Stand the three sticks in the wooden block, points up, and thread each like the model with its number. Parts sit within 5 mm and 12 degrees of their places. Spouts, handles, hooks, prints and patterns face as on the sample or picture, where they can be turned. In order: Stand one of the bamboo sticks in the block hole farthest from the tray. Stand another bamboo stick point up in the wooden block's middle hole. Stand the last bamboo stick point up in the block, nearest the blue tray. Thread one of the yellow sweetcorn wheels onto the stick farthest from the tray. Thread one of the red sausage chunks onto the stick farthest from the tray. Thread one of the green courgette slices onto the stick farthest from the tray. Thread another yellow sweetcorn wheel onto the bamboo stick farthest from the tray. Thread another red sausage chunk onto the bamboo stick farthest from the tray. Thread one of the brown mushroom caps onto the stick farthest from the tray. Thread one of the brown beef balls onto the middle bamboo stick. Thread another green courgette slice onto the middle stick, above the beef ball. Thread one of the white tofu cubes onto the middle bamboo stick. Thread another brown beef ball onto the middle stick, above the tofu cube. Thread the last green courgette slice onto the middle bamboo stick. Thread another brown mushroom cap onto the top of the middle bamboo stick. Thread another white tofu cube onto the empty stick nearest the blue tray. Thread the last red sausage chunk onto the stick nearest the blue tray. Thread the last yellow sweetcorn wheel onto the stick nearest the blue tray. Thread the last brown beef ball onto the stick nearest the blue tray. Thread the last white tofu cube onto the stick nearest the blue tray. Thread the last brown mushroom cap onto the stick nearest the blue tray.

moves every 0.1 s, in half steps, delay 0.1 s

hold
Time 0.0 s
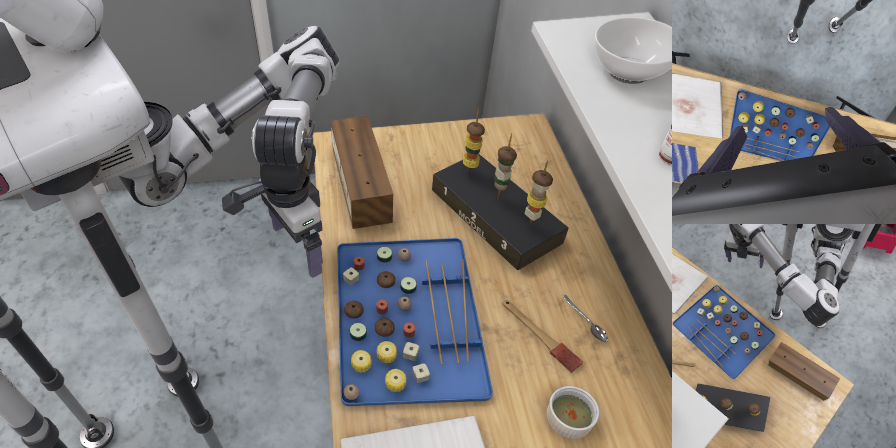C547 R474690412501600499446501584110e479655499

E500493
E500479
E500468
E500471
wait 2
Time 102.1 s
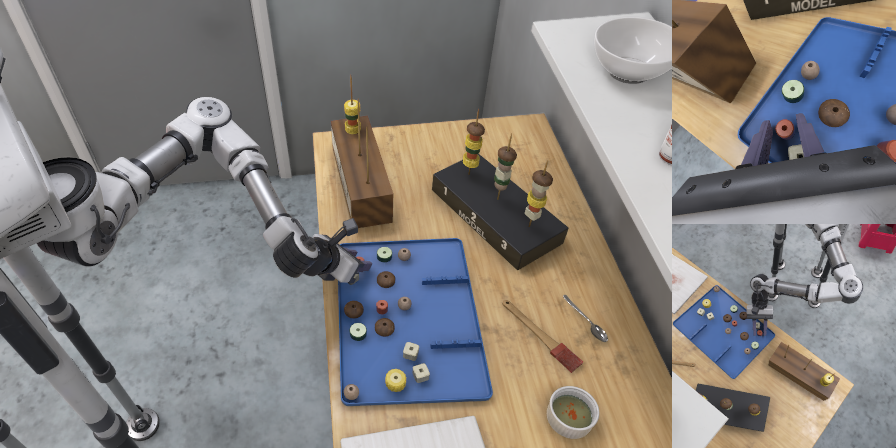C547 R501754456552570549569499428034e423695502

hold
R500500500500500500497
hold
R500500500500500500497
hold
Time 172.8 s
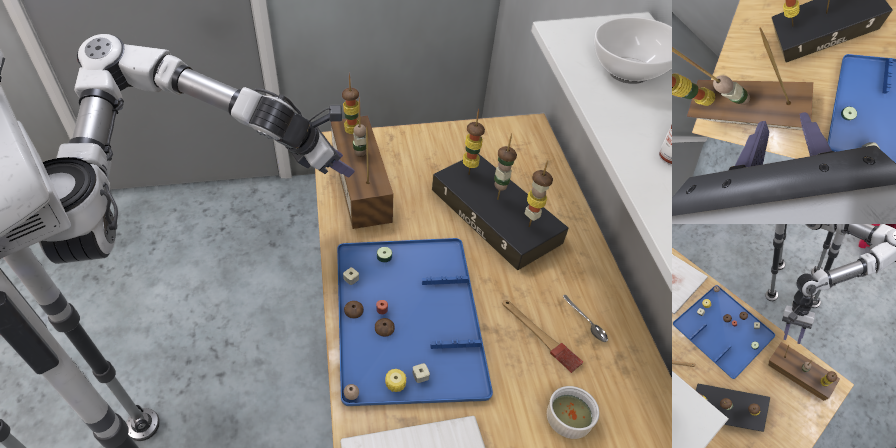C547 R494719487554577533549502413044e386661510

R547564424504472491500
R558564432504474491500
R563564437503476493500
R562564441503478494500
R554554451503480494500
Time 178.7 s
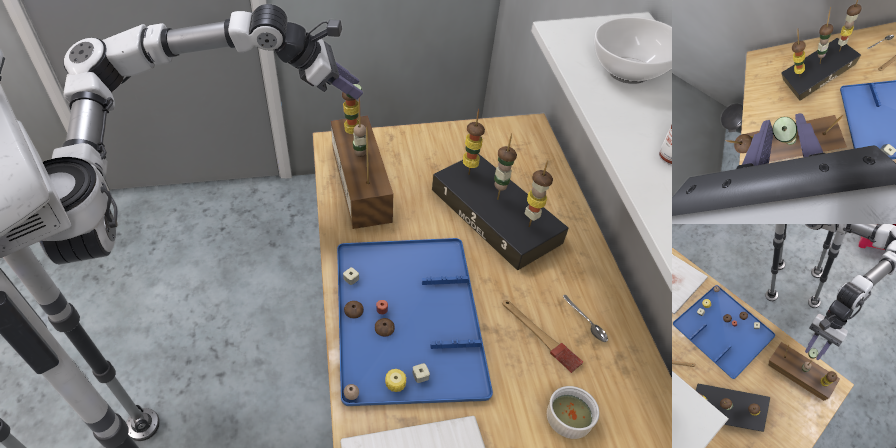C547 R503687519570570511516500401032e373663510

R508530510
R504530503
R500530498
R498530500
R500522500
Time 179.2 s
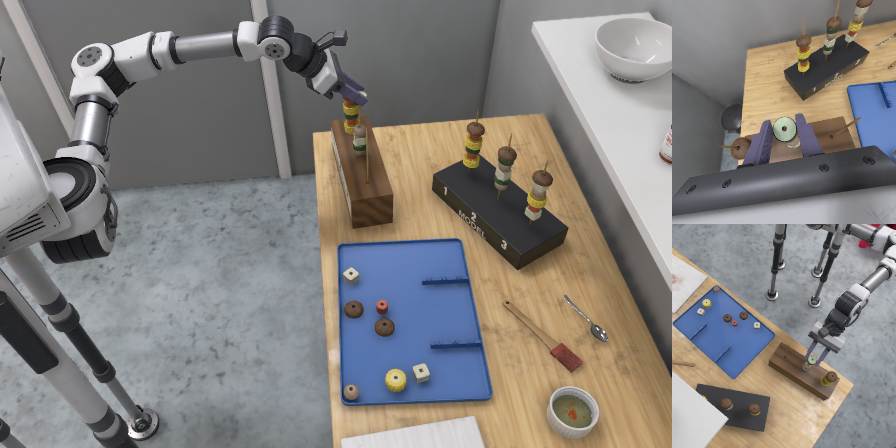C547 R504695520571570512517500401032e373667511

hold
hold
hold
R498524500
R496546497
R494560497500500502500
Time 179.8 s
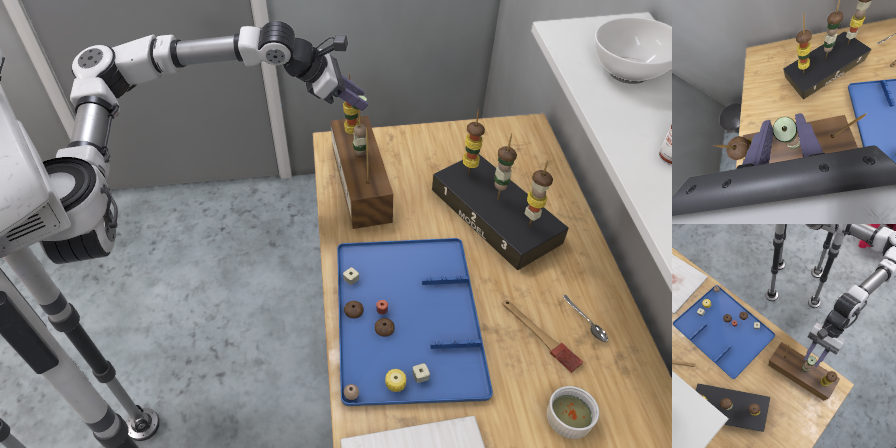C547 R504699520571570512517500401032e373669511

R496558497
R498550498
R500538498
R500520500
R500508500
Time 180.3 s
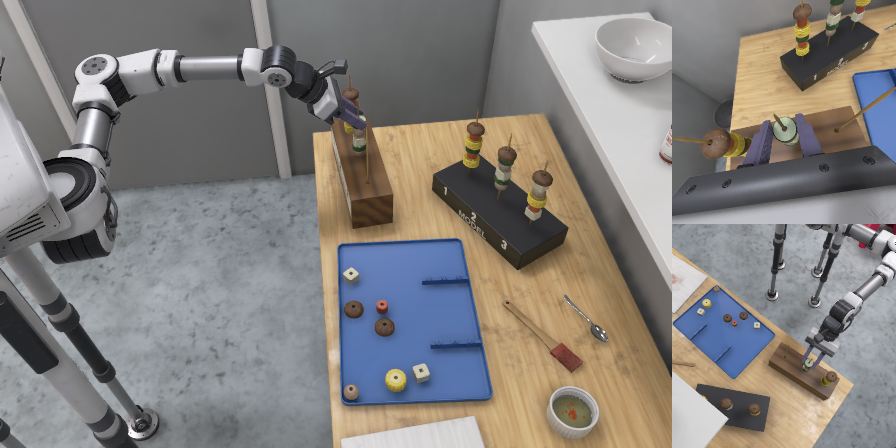C547 R504710520570570512517500401032e372674512

hold
hold
R500502500500500500513
hold
hold
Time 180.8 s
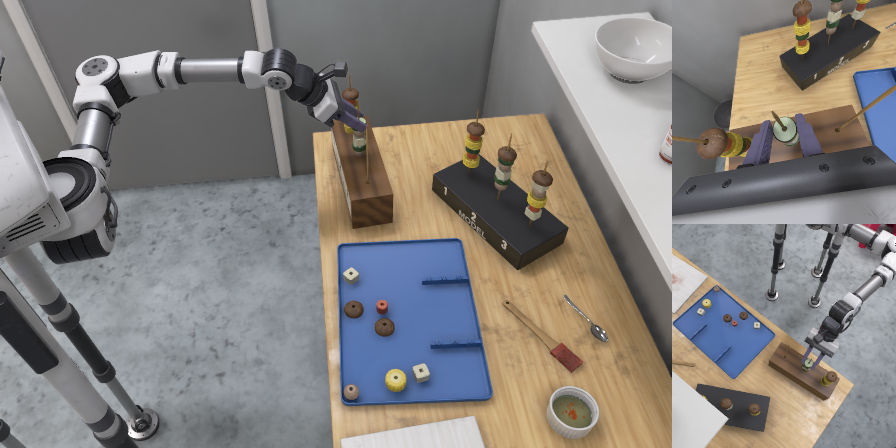C547 R504710520570570512517500401032e372674512

hold
hold
hold
hold
hold
R480480498
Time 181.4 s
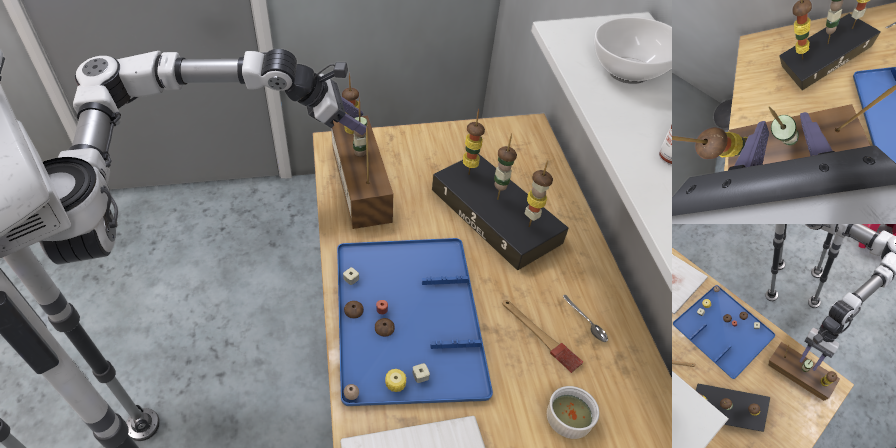C547 R504711520570570512517500401045e372674512

R459464492500500500505
R439464476
R437482457
R454508432500498500500
R478530412500496500500
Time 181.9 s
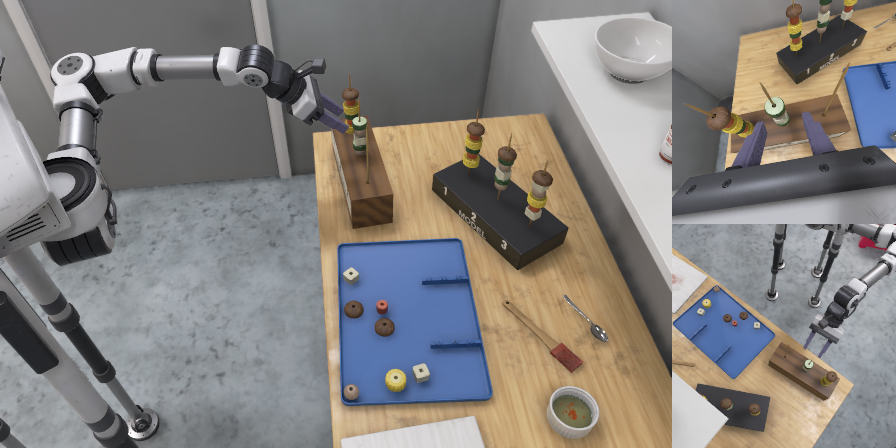C547 R491706511570570513518501402050e360670510

R497544400498496502500
R503546399498496502500
R507544400500494500500
R509544400500494500500
R509544400
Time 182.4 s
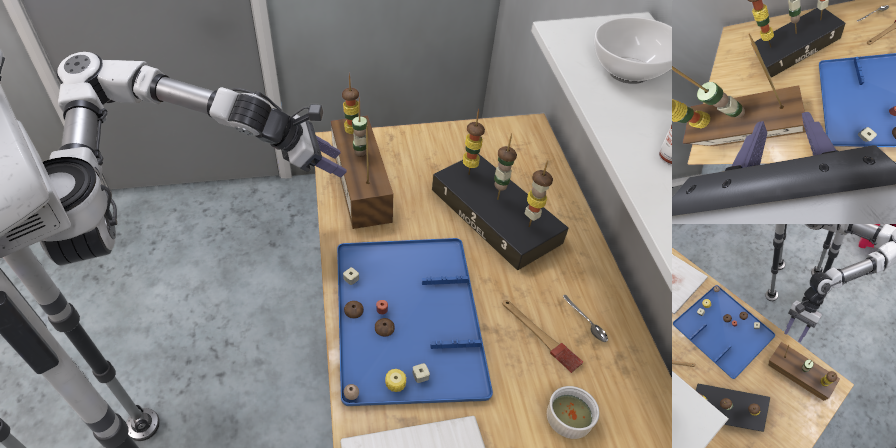C547 R492717486570570516522500402050e368672511

R509546400500496500500
R509544400500496500500e587524504
R511544400500494500500e595524502
R511544400e603526495
R509544400500496500500e611532487
